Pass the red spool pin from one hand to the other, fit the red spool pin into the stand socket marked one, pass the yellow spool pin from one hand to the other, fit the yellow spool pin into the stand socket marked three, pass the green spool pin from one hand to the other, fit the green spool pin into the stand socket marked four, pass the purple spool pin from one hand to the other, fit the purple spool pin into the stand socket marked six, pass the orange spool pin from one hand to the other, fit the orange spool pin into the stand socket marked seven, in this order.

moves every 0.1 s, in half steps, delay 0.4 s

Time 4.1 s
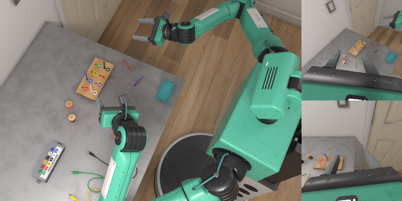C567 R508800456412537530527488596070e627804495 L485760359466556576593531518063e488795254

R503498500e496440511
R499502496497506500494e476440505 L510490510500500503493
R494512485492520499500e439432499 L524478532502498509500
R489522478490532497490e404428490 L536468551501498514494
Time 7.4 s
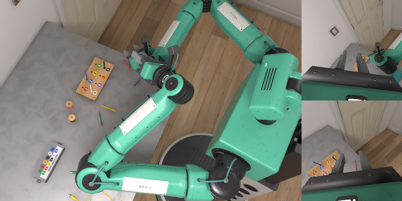C567 R503821442454558567583500556040e579777482 L507742392449543575580556522028e477766299

R503536498e500540500 L504538499e501544502
R503534498e499538498 L502534499e502540499
R502536499e499540498 L502536499e500542497
R502538499e500542500 L502538499e502542499
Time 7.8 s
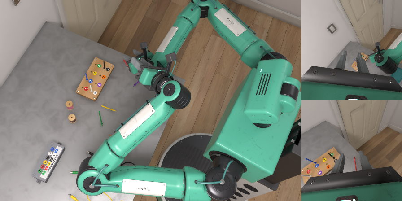C567 R502830442454558567583500556040e579787482 L507751392449543575580556522028e477776299

R503540500e500542500 L502540499e500546500
R503536500e500540500 L502536499e500542500
R502534499e500538500 L504534499e500540500
R502532499e499536498 L504532499e500538500
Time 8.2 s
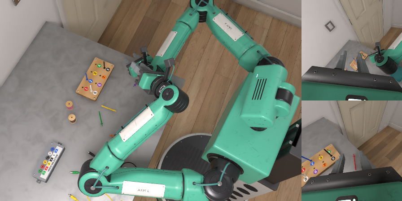C567 R503839442454558567583500556040e579795482 L507760392449543575580556522028e477784299

R502528499e499532498 L502530499e502536499
R502518499e500526500 L502518499e501528502
hold
hold
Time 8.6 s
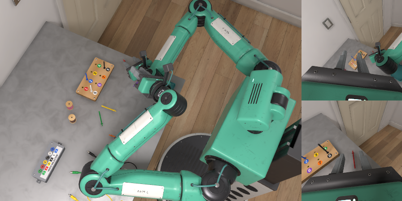C567 R503846442454558567583500556040e579803482 L507767392449543575580556522028e477792299

hold
hold
hold
R492512513500500500489e501492502
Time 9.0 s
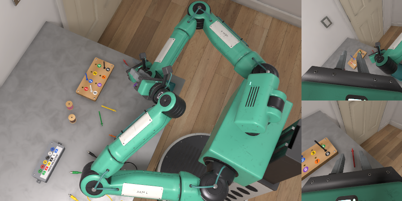C567 R502850442454558567583500556040e579808482 L507772392449543575580556522028e477797299

R483526528501500502481e502480503
R481532534e502474503
R485532529e496474498
R492532516e495490496
R496526505
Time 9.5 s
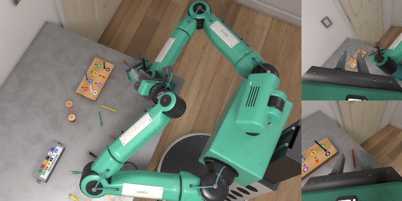C567 R502851443454558567583500556039e579807482 L507772392449543575580556522028e477797299

R500514500
R503504500
hold
R502500499500500500492
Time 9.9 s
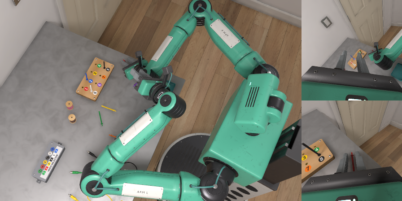C567 R498858449454557568583500556021e579802482 L507772392449543575580556522028e477797300

R502500499
R502500499500500500487
hold
hold
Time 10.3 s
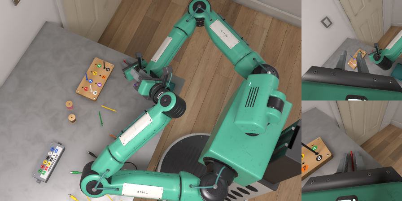C567 R498860449454557568583500556021e579803482 L507772392449543575580556522028e477797300

hold
hold
hold
R502480499
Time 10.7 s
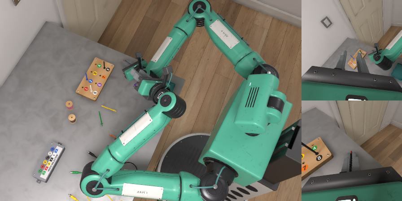C567 R498860449454557568583500556004e579803482 L507772392449543575580556522028e477797300

R500456497499500498500
R499432488489500498500
R498424477478498497500
R497434467468496497500
R497450462464494495500
R497462462464494495500e514488509
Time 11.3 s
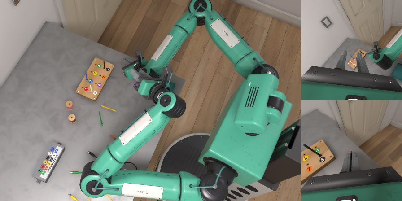C567 R498855449454558567583500556004e579802483 L507772392449543575580556522028e477797300

R497462462462494496500
R495462461462494496500
R495462461461494495500
R497464462461494495500
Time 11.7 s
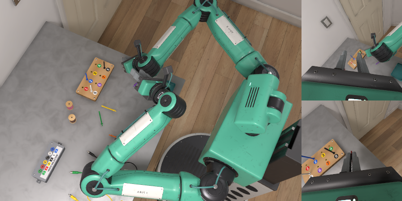C567 R497843442454574550581511558004e582797485 L507772392449543575580556522028e477797300

R497464462462496496500 L502500499
R498462461462496496500 L500504500
R498464461464494495500 L500510500
R497462462464494495500 L500520503
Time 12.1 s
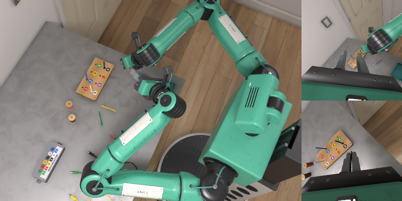C567 R496835434456586526579524556004e584796486 L507772392449543575580556522028e477797300

R498462461461494495500 L496528505
R498460461461494495500 L493536508
R498460461462494496500 L493540508500498503500
R497458460462494496500 L493544510
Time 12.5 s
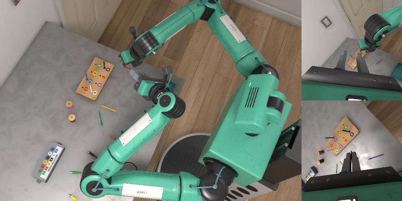C567 R495829427458591504579534552004e585797487 L507773392449543575580556522028e477798299

R498458461462496496500 L491544512500500500500
R498456461462494496500 L489542516
R497456460464494495500 L486538518
R497454460464494495500 L486528521
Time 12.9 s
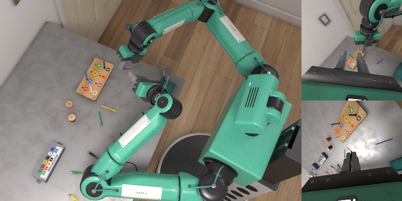C567 R495820418463589474578545543004e585800487 L505781394448543574579557523028e477803298

R498454461464496495500 L487518520
R499460468468496497500 L492508516
R499468473475496497500 L496504511
R501482484486498498500 L498502504
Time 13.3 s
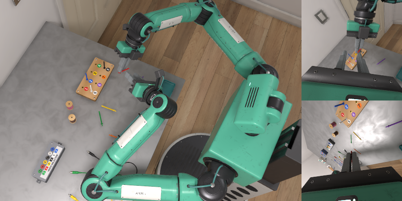C567 R494811410468580449578553533004e583804485 L502790398448543574579557522028e477810297

L500500500
hold
hold
R502498499 L500504510500500500493
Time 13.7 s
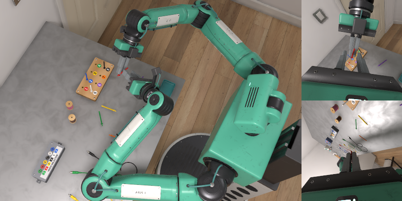C567 R493803404472568433579556524004e580808483 L500792401448543574579557522028e477813298

L497508520500500500489
L494510525
L491510522
L492510519
L494508515
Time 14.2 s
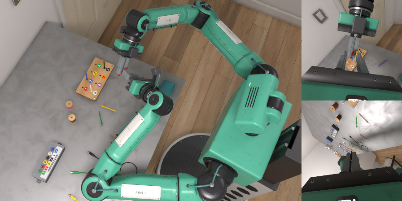C567 R493803404471568432579556523004e580808483 L500793401448543574579557523021e477813298

L496502508502500499500
L498498501502500499497
L502498499
L502498499500500500497
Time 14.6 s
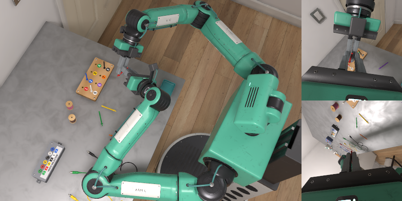C567 R493803404471568432579556523004e580808483 L498795406448543574579557522017e478815301

hold
L502498499500500500488
hold
hold
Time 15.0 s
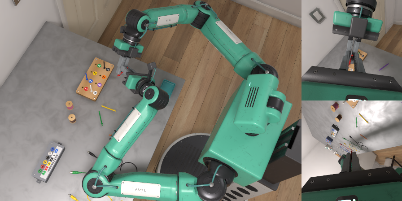C567 R493803404471568432579556523004e580808483 L497796408449543574580556523014e478816301

hold
hold
hold
R502498499500500500518
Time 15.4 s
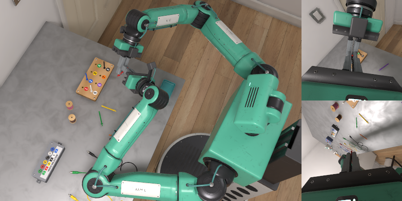C567 R493803404471568432579556523004e580808483 L497796408449543574580556523004e478816301

hold
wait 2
R502496503 L504494492
R502492513 L510490483502502499500
R506490528502498503500 L504492482508508494500
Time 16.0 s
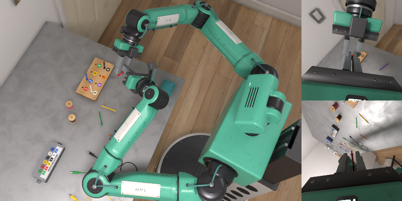C567 R493803404471568432579556523022e580808483 L497796408449543574580556523004e478816301

R511488542508498504500 L488500494513518488500
R517490550513496508500 L472508506518524484500
R522496546518494511500 L466512511520524483500e513554438
R529502541521494512503 L466512511521524482500e517552442
R529502535522494513500 L466510511521526482500e517548447
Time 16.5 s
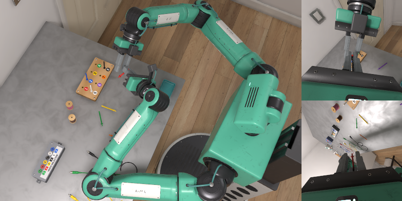C567 R493802407471568433579557524022e581808484 L498795405451542576581554522004e478817298

R529504531522494513500 L461514512521526482500e517548457
R526504528524494512500 L452518513520524480500e516542465
R521502522524494512500 L444528515518520477500e516538478
R518502517522494513500 L429538516511514474500e512528489
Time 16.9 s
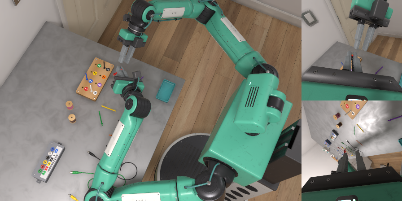C567 R497801416468574440574559533025e587805488 L491797407470536588590541514004e480827286

R513502508521494512500 L422548516501506474500
R511502502521494512500 L419556516488496477500
R506502495522494513500 L425560514478486481500
R504502489522494513500 L433558511474482485500
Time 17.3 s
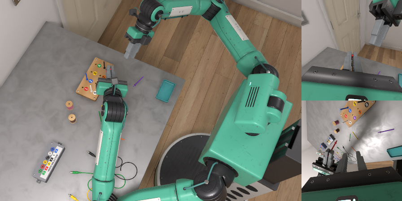C567 R502802422464579451567559546025e593803491 L481802410490526596597526503004e483835279

R501500484522494513503 L439558509473480488500
R500500480522494513500 L439564506470480487500
R497500480521494512500 L448574504474482489500
R497500480521494512500 L462586503482486493500
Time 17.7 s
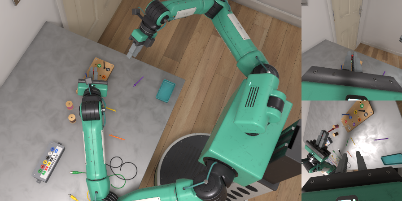C567 R504803423458583462559556558025e595800492 L464814413494533594600509503004e484837281

R498500481517496510500 L478584501490492497500
R499500486513496508500 L492566499496496498500
R500498490 L502536499
R502498496 L504516499
